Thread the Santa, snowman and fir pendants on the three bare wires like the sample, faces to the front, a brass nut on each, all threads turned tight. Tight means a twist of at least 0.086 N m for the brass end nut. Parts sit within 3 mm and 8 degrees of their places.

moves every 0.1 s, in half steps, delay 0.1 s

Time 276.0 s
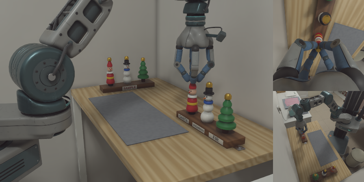C517 R545553463500600500403500524014t500483657i516500658m500516657r484500658e486483422

R500500500500610500500
R500500500500612500500
R500500500500612500500
R498500500500610500500
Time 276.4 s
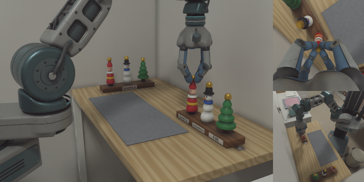C517 R545553463500600500450500586014t500483657i516500658m500516657r484500658e485482423

R498500500500610502500
R498500500500610502500
R498500499500610500500
R498500499500610500500e497496503
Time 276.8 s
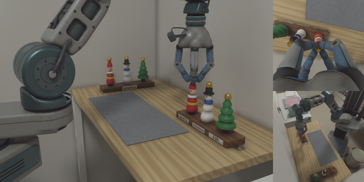C517 R545553463500600500527500596014t500483657i516500658m500516657r484500658e485480425

R498498500500610500500
R498498500500610500500
R498500500500610500500
R498500500500610500500
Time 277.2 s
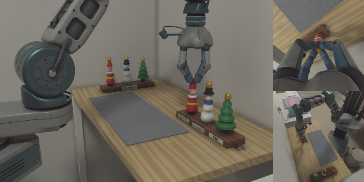C517 R545553463500600500588500547014t500484657i516500658m500516657r484500658e484480427

R498498500500610500500
R498498500500610500500
R498498500500610500500
R498498500500610500500
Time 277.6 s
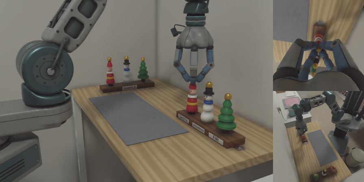C517 R545553463500600500595500470014t500484657i516500658m500516657r484500658e482479429

R498498500500612500500e495498505
R498498500500612500500
R498498500500610498500t500508497
R498498500500610498500
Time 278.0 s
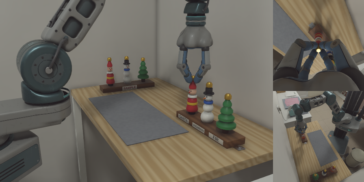C517 R545553463499600500544500410014t500484657i517500658m500516657r484500658e482479431

R500498500500610500500
R500500500500610500500
R500500500500602500500t500506497i489500495m500490495r511500495
R500498500500566500500t500502499i496500498m500497498r504500498
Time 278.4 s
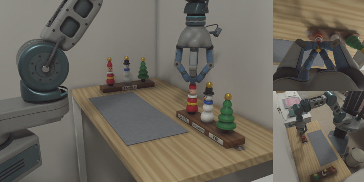C517 R545553463500600500466500406014t500483658i517500658m500516657r484500658e480479433

R500498500500526500500t500499500i501500500m500501500r499500500
Rt500497500i503500500m500503500r497500500
Rt500495500i505500500m500505500r495500500
Rt500494499i507500499m500506500r493500499
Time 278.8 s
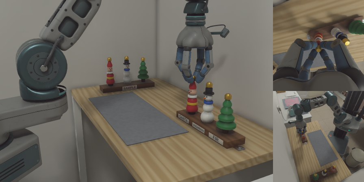C517 R545553463500600500440500420017t500481658i519500659m500518658r482500658e480479434

Rt500496499i504500499m500504500r495500499
Rt500499500r498500500
hold
Ri499500500
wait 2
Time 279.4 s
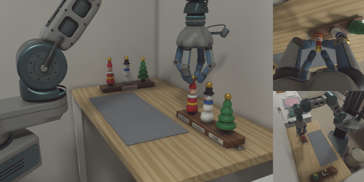C517 R545553463500600500440500420027t500477658i523500658m500523657r477500658e480479434

R500500500500456500500
R500500500500410500500
R500500500500390500500e508496484
R500500500500390500500
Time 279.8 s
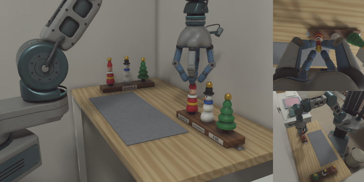C517 R545553463500600500477500403027t500477658i523500658m500523657r477500658e480479434

R500500500500390500500
R498500500500390500500
R498500500500390500500
R500500498500390500500
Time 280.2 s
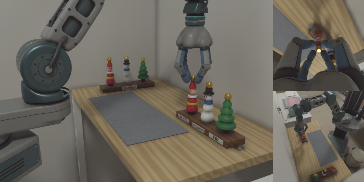C517 R545553463500600500554500416027t500477658i523500658m500523657r477500658e481479431

R500500500500390500500
R500500500500390500500
R500500500500390500500
R500500500500390500500
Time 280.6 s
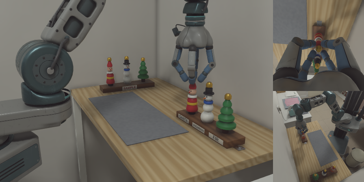C517 R545553463500600500598500480027t500477658i523500658m500523657r477500658e482479429

R500500500500390500500e511506485
R500500500498390500500
R500500500498390500500
R500500502500390500500
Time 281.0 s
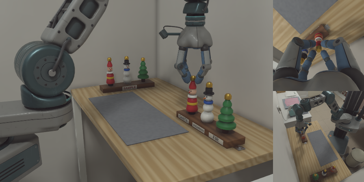C517 R545553463500600500582500557027t500477658i523500658m500523657r477500658e483479426

R500500500500390500500
R501498498500390500500
R500498500500388500500
R499500502500388500500
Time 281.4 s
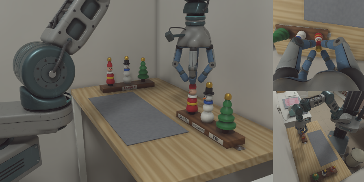C517 R545553463500600500516500599027t500477658i523500658m500523657r477500658e484480425

R500502500500390500500
R500500500500390500500
R500500500500390500500e508510490
R500500500500390500500
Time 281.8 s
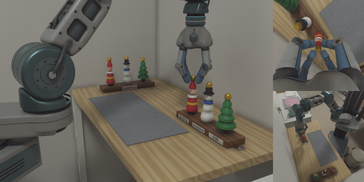C517 R545553463500600500440500580027t500477658i523500658m500523657r477500658e485481423

R500500500500390500500
R500500500500390500500
R500498500500390498500
R500500498500398500500
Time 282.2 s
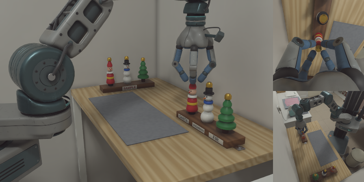C517 R545553463500600500401500512027t500477658i523500658m500523657r477500658e487483422

R498500500500434500500
R500500500500474500500
hold
Rt500506500i495500500m500495500r506500500
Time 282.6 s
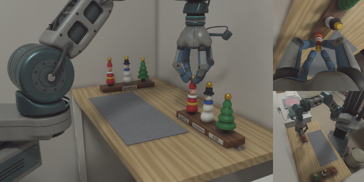C517 R545553463500600500404500473027t500477658i523500658m500523657r477500658e487484421

hold
Rt500506500i495500500m500495500r506500500
Ri494500500m500495500r506500500
Rt500500499i494500500m500495500r506500499
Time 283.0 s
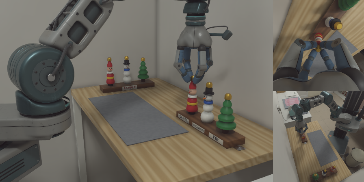C517 R545553463500600500404500473017t500482658i518500658m500518658r482500658e487484421

Rt500503499i498500499m500499500r503500499
Rt500506497i494500496m500495497r507500496
Rt500509496i489500493m500491494r512500493
Rt500510495i486500492m500488493r514500492
Ri487500493
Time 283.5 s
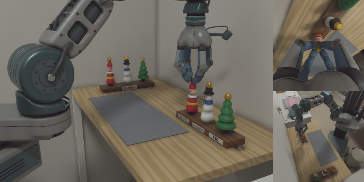C517 R545553463500600500404500473015t500483658i517500658m500517657r484500658e487484421

Rt500509496
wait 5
R498498500
hold
hold
R498498499500544500500
R498498499500590500500
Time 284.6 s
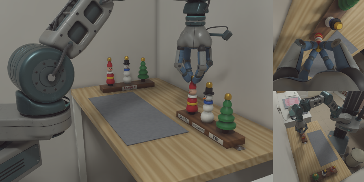C517 R545553463500600500403500476014t500483657i517500657m500516657r484500658e487484421

R498498499500610500500e499496502
R498498500500612500500
R498498499500612500500
R498498500500612500500
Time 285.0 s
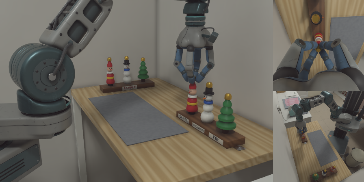C517 R545553463500600500414500551014t500483657i517500657m500516657r484500658e486483422

R498498499500610500500
R498498499500610502500
R498498500500612502500
R498498500500612500500
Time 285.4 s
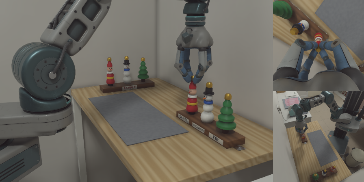C517 R545553463500600500477500597014t500484657i516500657m500516657r484500658e485481423

R498498500500610500500e497496505
R498498499500610500500
R498498500500610500500
R498498500500612500500
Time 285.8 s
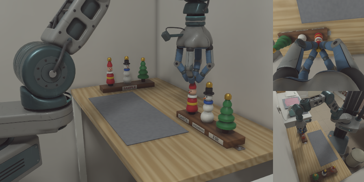C517 R545554463500600500554500584014t500484657i516500657m500517657r484500658e484480425

R498498500500610500500
R498498500500610500500
R498498500500610500500
R498496500502610500500
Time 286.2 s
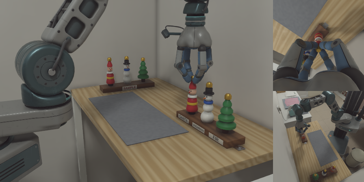C517 R545554463500600499598500519014t500484657i517500657m500517657r484500658e483479427

R498496500502610500500
R498498500500610500500e497498503
R498498500500610500500
R498496500500610500500
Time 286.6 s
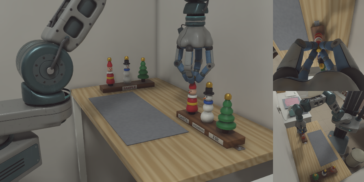C517 R545554463500600500582500443014t500484657i517500657m500517657r484500657e482479429

R498496500500612500500
R498498500500612500500
R498496500500610500500
R498496500500610500500
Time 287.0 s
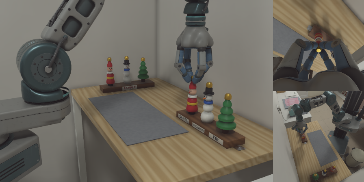C517 R545554463500600500515500401014t500484657i517500657m500517657r484500657e481479431

R498498500500610498500
R498496499500602498500t500506498i490500496m500491496r510500496
R498496499500566500500t500502500i497500499m500497499r503500499
R498498500500526500500t500499500i501500500m500501500r499500500
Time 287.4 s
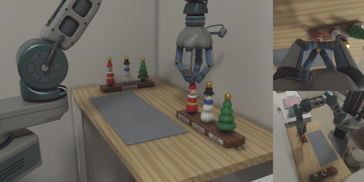C517 R545553463500600500444500417014t500483658i517500658m500517657r484500658e480479434

Rt500497499i503500499m500503500r497500500
Rt500495499i504500499m500505500r495500499
Rt500495499i505500499m500506500r494500500
Rm500503500
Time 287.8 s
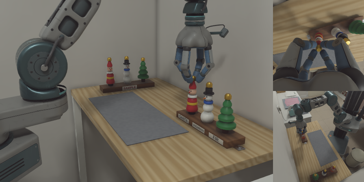C517 R545553464500600500440500420022t500479657i521500657m500520657r481500657e479479434

Ri501500500
Rr499500500
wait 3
R500498498500456500500t500500501
R500498500500412500500
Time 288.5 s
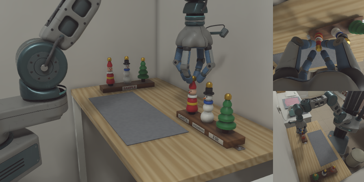C517 R545553464500600500443500418027t500477657i523500657m500523657r477500658e479479434

R502500500500392500500
R500500500500390500500e510502483
R500500500500388500500
R500500498500388500500
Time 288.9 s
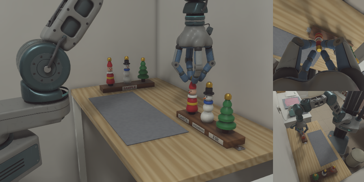C517 R545553464500600500507500400027t500477658i523500657m500523657r477500658e480479432

R500500500500390500500
R500500500500390500500
R500498500500390500500
R500500500500390500500
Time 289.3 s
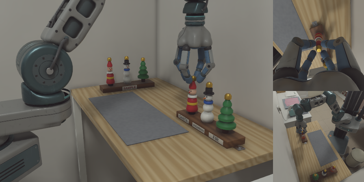C517 R545553463500600500583500444027t500477658i523500657m500523657r477500658e482479429

R500500500498390500500
R500500500498390500500
R500500500500390500500
R500500500500390500500
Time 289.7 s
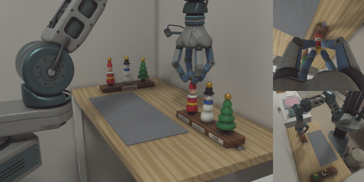C517 R545553463500600500599500511027t500477658i523500657m500523657r477500658e483479428

R500500500500390502500e511506485
R500500500500390500500
R501500498500390500500
R500498500500390500500
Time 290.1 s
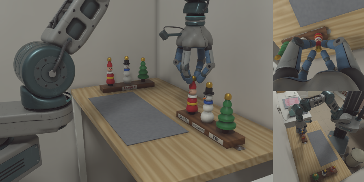C517 R545553463500600500553500585027t500477658i523500657m500523657r477500658e484480425

R499500502500390500500
R500500500500390500500
R500500500500390500500
R500500500500390500500
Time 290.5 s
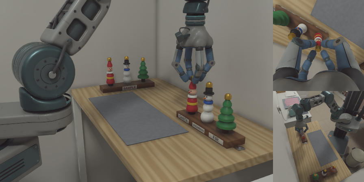C517 R545553463500600500476500597027t500477658i523500657m500523657r477500658e485481424

R498500500500388500500
R500500500500390498500
R500500500500390498500
R500500500500390500500e506510490
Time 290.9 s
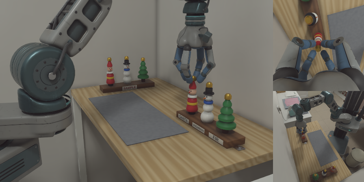C517 R545553463500600500414500550027t500477658i523500657m500523657r477500658e486482422

R500500500500390500500
R500500500500398500500
R498500500500434500500
R500500500500474500500
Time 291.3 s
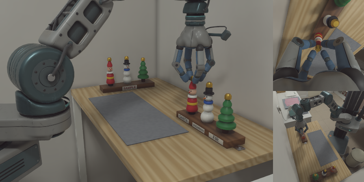C517 R545553463500600500401500485027t500477658i523500657m500523657r477500658e487483421

hold
Rt500506500i496500501m500496501r505500500
Rm500496501
Rt500506500i495500500m500495500r505500500
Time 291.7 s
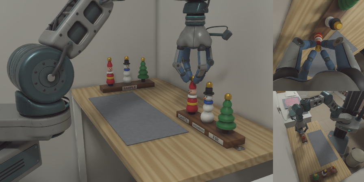C517 R545553463500600500404500473023t500479658i521500658m500521658r479500658e487484421

Rt500502500i494500500m500494500r506500500
Rt500501499i494500499m500494499r506500499
Ri499500500m500497500r501500500
Rt500510495i489500494m500489494r511500494
Rt500517491i478500487m500479487r522500487
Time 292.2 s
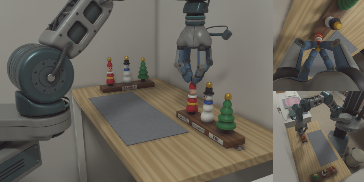C517 R545553463500600500404500474016t500481658i518500658m500516658r483500658e487484421

Rt500522488i470500480m500471480r530500480
Ri471500481m500472481r529500481
Rm500473482
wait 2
R500498500500544500500
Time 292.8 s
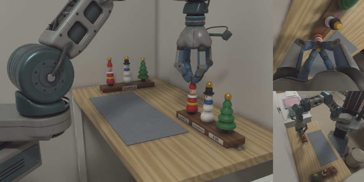C517 R545553463500600500404500474013t500483657i516500657m500515657r485500657e487484421

R500498500500588500500
R500498500500608500500
R500498500500610500500
R500498500500612500500e499498502
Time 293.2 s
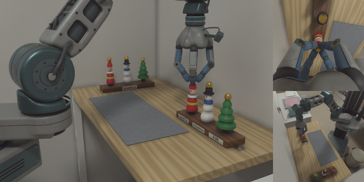C517 R545553464500600500406500533012t500483657i516500657m500515657r484500657e486483422

R498498499500612500500
R498498499500610500500
R498498499500610500500
R498498499500610502500
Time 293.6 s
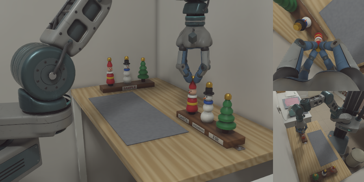C517 R545553464501600500458500591012t500483657i516500657m500515657r484500657e485481423

R498498499500610502500
R498498499500610500500
R498498499500610500500
R498498499500612502500
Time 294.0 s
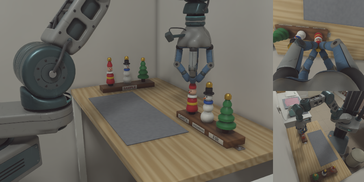C517 R545553463501600500536499593012t500484657i516500657m500515657r484500657e484480425

R498498499500612502500e499498504
R496498499500610500500
R496498499500610500500
R496498499500610502500
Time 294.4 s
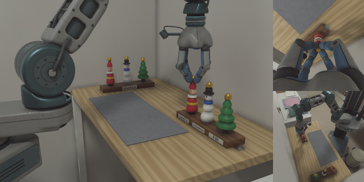C517 R545554463501600500592499538012t500484657i516500657m500515657r484500657e484479426

R498498500500610502500t500519490i472499482m500472481r528499481
R498498500500610500500i472499481r528499481
R496496501500610500500i472499481r528499481
R496496501500610500500i472499481r528499481
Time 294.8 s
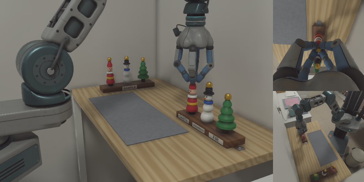C517 R545554463500600500592500460012t500484657i516500657m500515657r485500657e482479428

R498498500500610500500i472499481r528499481
R498498500500612500500i471499481r528499481e498500507
R498496500500612500500i471499481r528499482
R498496500500610500500i471499481m500471481r528499482
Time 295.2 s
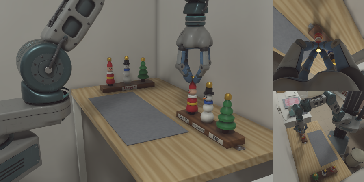C517 R545554463500600500535500406012t500484657i516500657m500515657r485500657e481479431

R498498500500610500500i471499481r528499482
R498498500500612500500i471499481r528499482
R498498500500606500500t500518490i471499481r528499482
R498498500500568500500
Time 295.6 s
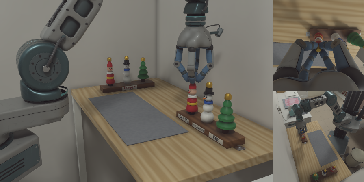C517 R545554463500600500458500409012t500484657i516500657m500515657r485500657e480479433

hold
hold
hold
R498498500500502500500t500510496i485499492m500485492r515499492
Rt500499500i499500500m500499500r499500500
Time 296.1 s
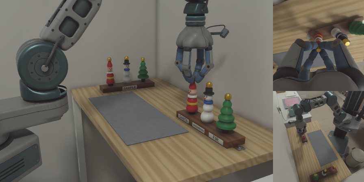C517 R545554463500600500441500419012t500484657i516500657m500515657r485500657e480479434

Rt500498500i502500500m500502500r498500500
Rt500496500i503500500m500504500r496500500
Rt500491499i508500499m500510499r491500500
Rt500491499i509500499m500510499r491500500
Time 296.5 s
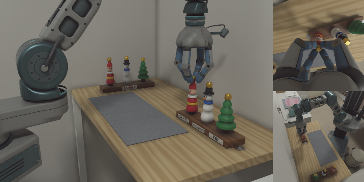C517 R545553463500600500440500420018t500481658i520500658m500518658r482500657e480479434

Rt500494500i506500500m500507500
Rt500499500i502500500m500502500
R500488498t500489500i511500500m500511500r488500500
R497470497t500477500i523500500m500523500r476500500
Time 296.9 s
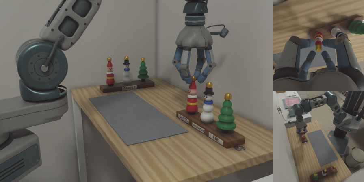C517 R545553463500600500440500420035t500473657i527500657m500527657r474500657e480479434

R491462488500484500500t500470501i533500500m500533500r467500500
R481468472500456500500t500464500i538500500m500538500r462500500
R474478463500430500500t500465500i539500500m500540500r461500500
R475484465500414500500t500468500i532500500m500533500r467500500
